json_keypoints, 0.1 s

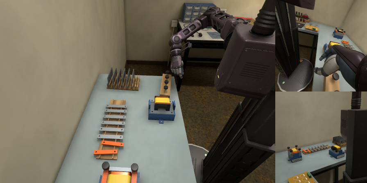R 265 -184 137, -43 4 -90, 3 100 3, 16, tips 13 20 104, 13 59 105, 6 36 62, -8 34 56, -18 32 50. Base. Camera 255 611 662, 25 -71 -66, -94 -34 1
{"arm": {"points": [316.2, -189.9, 244.8, 264.0, -202.2, 135.9, 265.2, -166.7, 137.1], "thumb": [13.1, 19.7, 104.4], "index": [12.8, 59.3, 105.4], "middle": [5.5, 36.4, 61.9], "ring": [-8.5, 33.7, 55.6], "little": [-18.1, 32.4, 50.4]}, "base": [0.0, 0.0, 0.000]}

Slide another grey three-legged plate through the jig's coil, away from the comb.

{"arm": {"points": [323.2, -188.2, 247.8, 281.6, -208.2, 134.4, 282.5, -159.0, 136.1], "thumb": [13.1, 9.7, 104.4], "index": [12.8, 68.8, 105.4], "middle": [5.5, 36.6, 62.0], "ring": [-8.5, 33.6, 55.5], "little": [-17.7, 32.9, 50.1]}}
